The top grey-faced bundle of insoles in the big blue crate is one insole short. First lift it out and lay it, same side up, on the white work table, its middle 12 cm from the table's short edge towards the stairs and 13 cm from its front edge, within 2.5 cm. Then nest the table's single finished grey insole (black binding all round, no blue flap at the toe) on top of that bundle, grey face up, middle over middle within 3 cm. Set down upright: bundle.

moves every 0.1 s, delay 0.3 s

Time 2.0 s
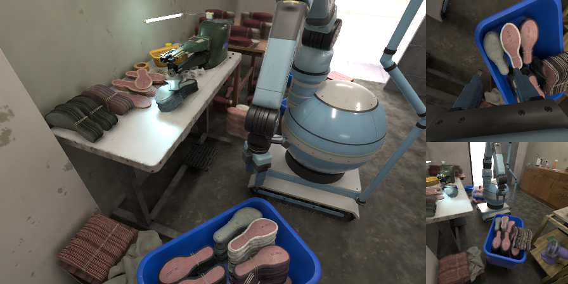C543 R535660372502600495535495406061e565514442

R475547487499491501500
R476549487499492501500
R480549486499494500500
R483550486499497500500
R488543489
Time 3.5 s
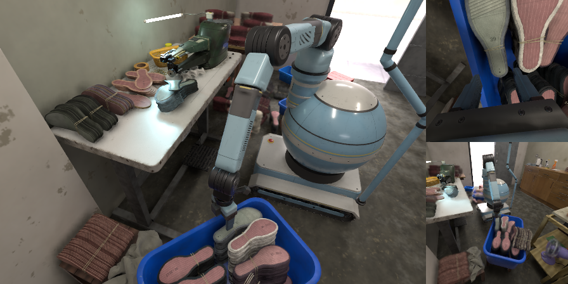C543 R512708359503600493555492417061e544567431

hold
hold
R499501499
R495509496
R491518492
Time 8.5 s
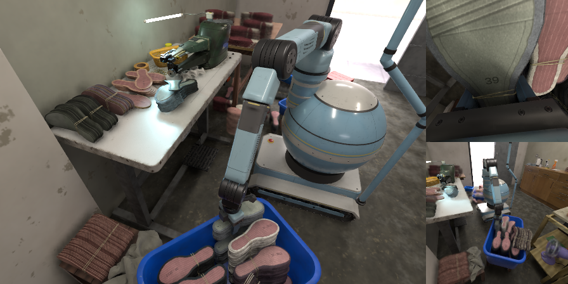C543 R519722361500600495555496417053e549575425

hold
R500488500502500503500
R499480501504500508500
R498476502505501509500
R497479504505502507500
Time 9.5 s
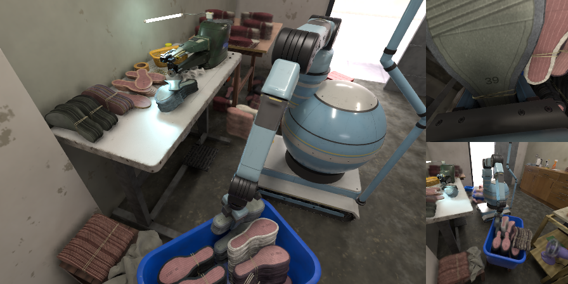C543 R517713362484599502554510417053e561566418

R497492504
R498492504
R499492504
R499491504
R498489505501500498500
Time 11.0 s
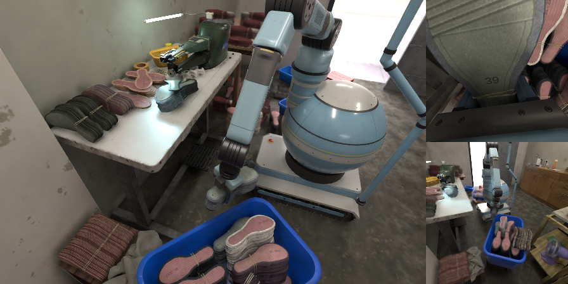C543 R511681372489599501567508426053e555539432

R499457501502482496500
R500458500501482496500
R500459500501483496500
R499459501502483497500
R497460501502482497500
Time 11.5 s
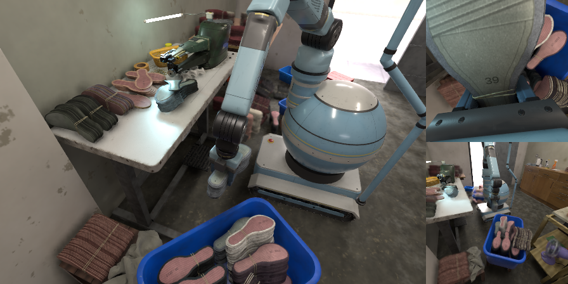C543 R510659373495600500588505453053e550525444

R495460502502482497500
R489463506502483496500
R486464507502483497500
R479467510502482497500
R475471512502482497500
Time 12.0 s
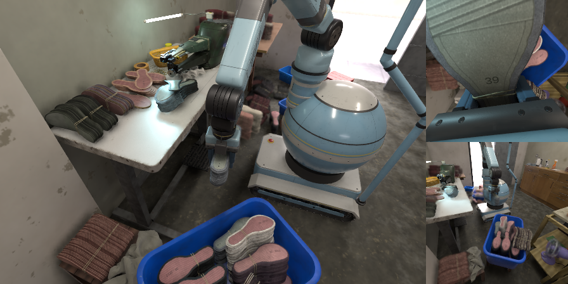C543 R508639374500600501599500484053e547517454

R468477515502483497500
R465482516502483497500
R459488519502483497500
R455493521502483498500
R452496522502487498500
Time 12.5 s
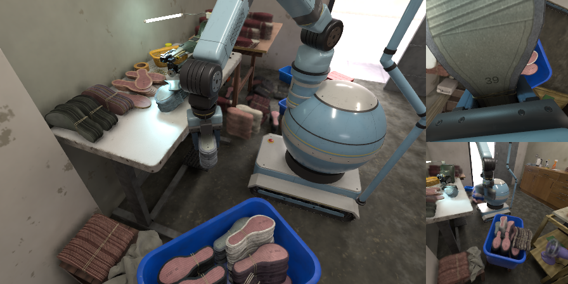C543 R492625380505600504598494520053e538517465

R452496522502492499500
R451498522501496500500
R451498522
R450500522
R451502522
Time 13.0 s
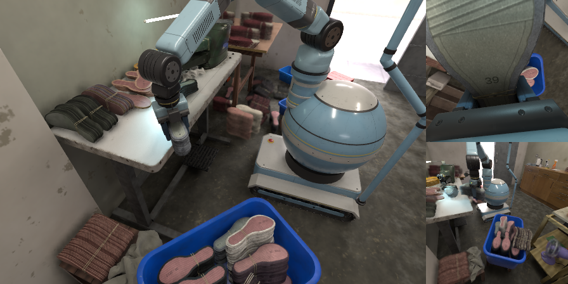C543 R467624391508599506591490540053e527529471

R453508521
R457512520
R467515515
R479512510
R491505504
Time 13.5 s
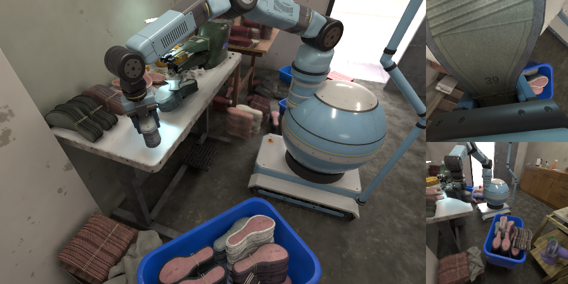C543 R442629402508600506591490540053e518547471

R497499502
hold
R501496500502500501500
hold
R502500500502500502500
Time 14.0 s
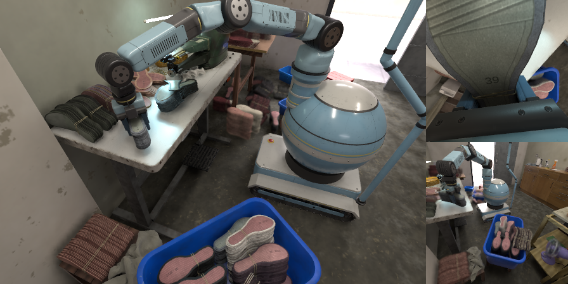C543 R436633405508600506591491540053e516554471

R504509500502500504500
R504513500502499504500
R503511500
R501507500502500501500
R502505500
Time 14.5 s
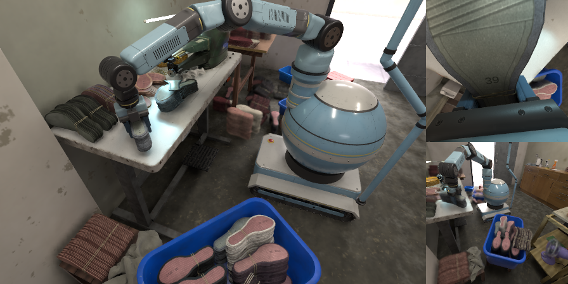C543 R437638405504600507591493541053e516552471

R501501500
hold
hold
R501496500502500501500
hold
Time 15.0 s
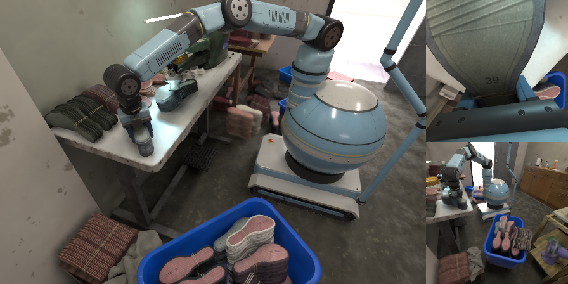C543 R437642405504600507591494541053e516554471

hold
R500497501
R500498501
R500500501
R501502501
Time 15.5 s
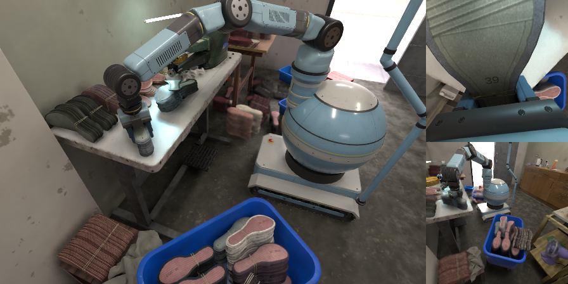C543 R437642404504600507591494541053e516554471

R501496500
hold
hold
hold
hold
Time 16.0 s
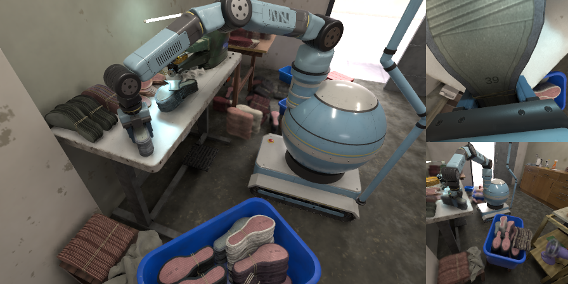C543 R437642405504600507591494541053e516554471

hold
R500499501500500500515
hold
hold
hold
R501496500
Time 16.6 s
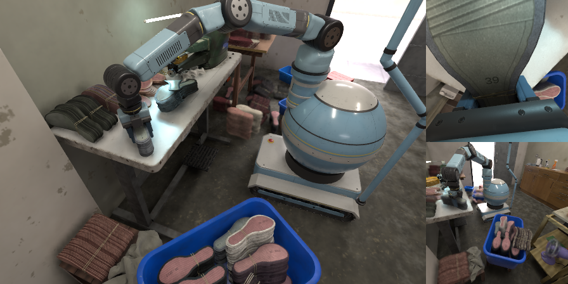C543 R437642405504600507591494541060e516554471

R501485499
R500470498
R499456497
R499447498
R501444503
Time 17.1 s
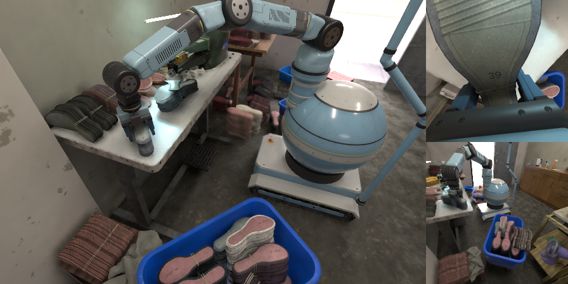C543 R437638404504600507591494541068e516553471

R503448511499501500500
R508463527496502500500
R513478543494504500500
R517489551493505500500
R518496551493505499500
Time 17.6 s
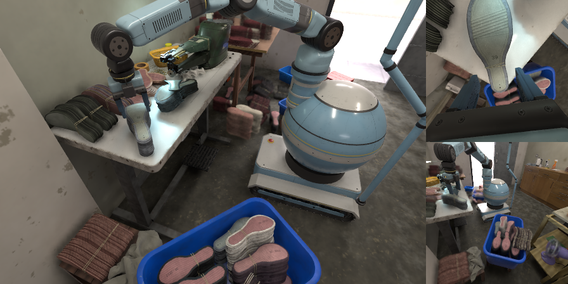C543 R437613407504600506592494540068e520541472

R517498552492505499500
R517498552492505499500
R517497552492505499500
R517497551492505499500
R516497552492505500500
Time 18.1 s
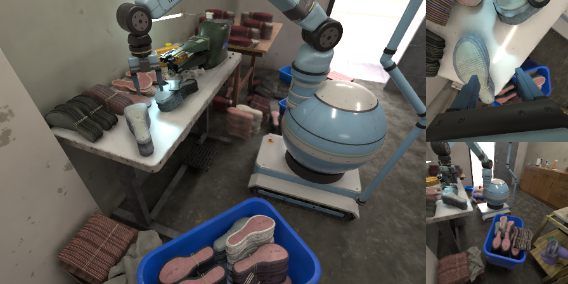C543 R446609436504600491595499531068e526511506

R516497552492504500500
R516497552493504499500
R515498549495503499500
R513498539
R509498527499501500500
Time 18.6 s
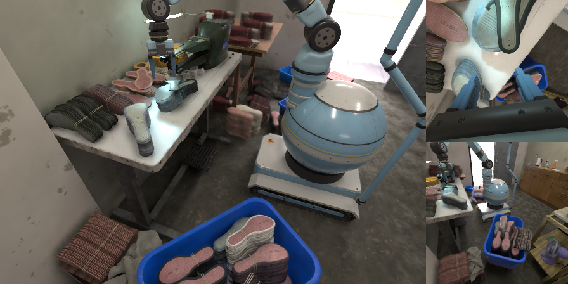C543 R454609461503597478597502524068e533501527

R505499513
hold
hold
R500498500
hold
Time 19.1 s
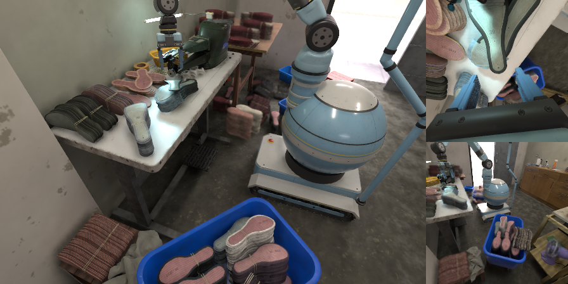C543 R458608476503596474598503521068e539496540

R501505498
R502516494499501500500
R503526490499502501500
R504532489499502501500
R503532489499501501500
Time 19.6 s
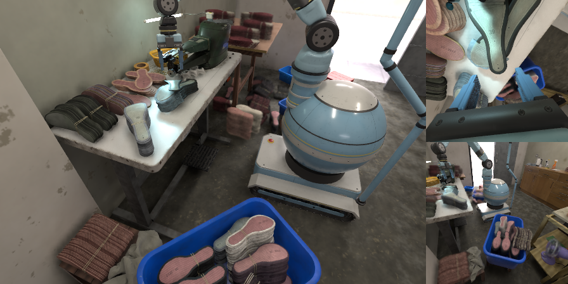C543 R458611475503596473598503521068e538497540

R501528492
R501521492
R501514495
R501508497
R501502499
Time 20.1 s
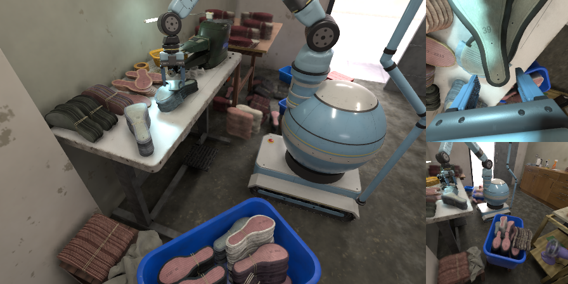C543 R459627470501596472598504519068e531503537

hold
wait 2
R500498500500500500494
hold
hold
R501499500500500500494
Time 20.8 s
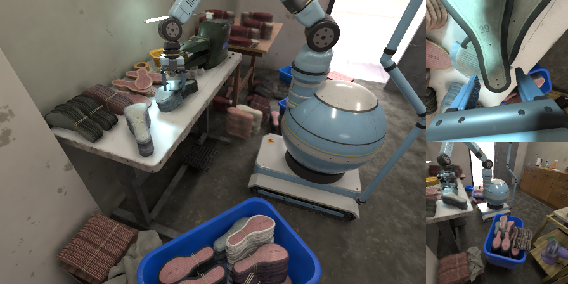C543 R459630469501596472598504519068e530505537

R501499500500500500494
R501499500500500500494
R500498500500500500494
R500498500500500500494
R500498499500500500494
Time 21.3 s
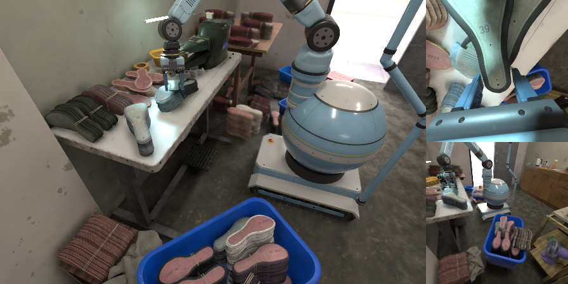C543 R459630469501596472598504519054e530505537

hold
R501497499
R502491497
R503485492
R504479480
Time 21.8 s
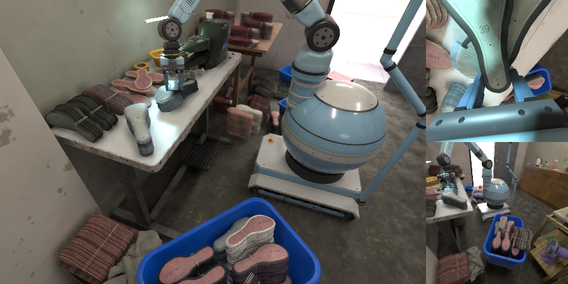C543 R459629469502596472598504519050e530505537

R505477467
R504478456503498501500
R499482452506497501500
R492488449509495501500
R486494450511494502500
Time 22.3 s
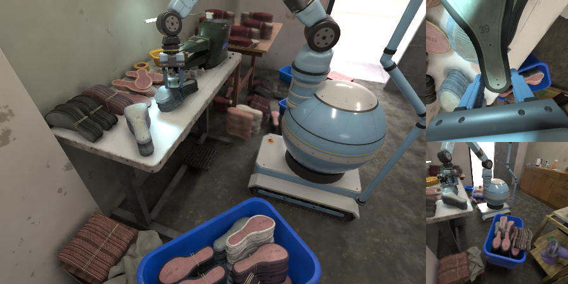C543 R461621459502596472598504519050e532501533

R484497450513494502500
R483498451514494502500
R483498450513493502500
R483497450512493502500
R482497450511494502500
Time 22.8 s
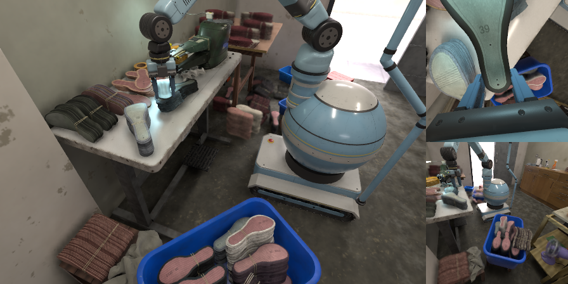C543 R455617433501600491596502529050e529506507

R483497449508496502500
R483497449504498501500
R484498453
R489506466
R494510480500500501500
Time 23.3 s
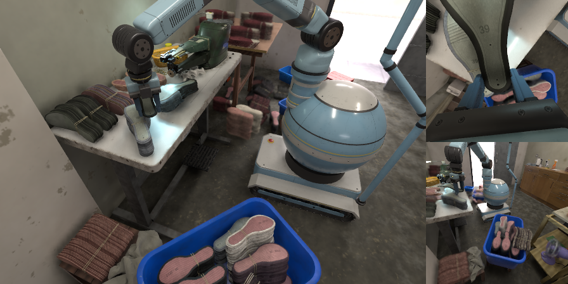C543 R445616404499600510592498539050e524531473

R497507492
hold
hold
hold
R500500500
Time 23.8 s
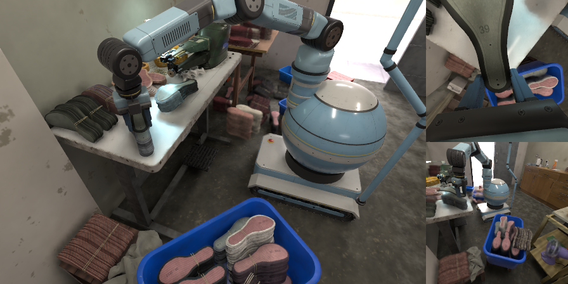C543 R442619393498599510592498539050e524545463

R500508501
R501516502501500501500
R501517502
R501513500
R500511500
R500508500
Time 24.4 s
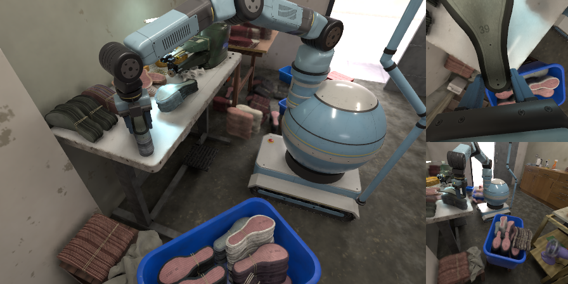C543 R442623394498599510592498539050e523545463

R500504500
hold
hold
hold
R501498500500500500520
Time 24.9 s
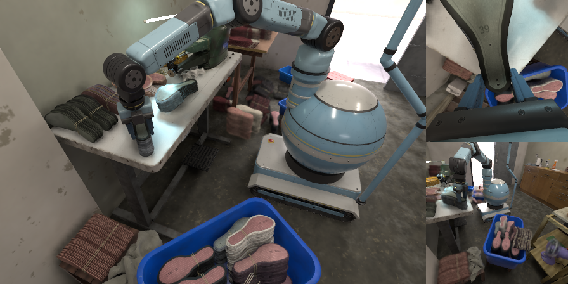C543 R442629394497599511592498539050e523548463

hold
hold
hold
hold
hold
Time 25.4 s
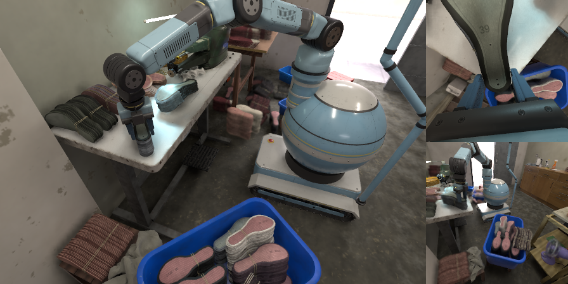C543 R442629394497599510592498539056e523547463

R501495500
R501487500
R503476502
R505465504
R511458507
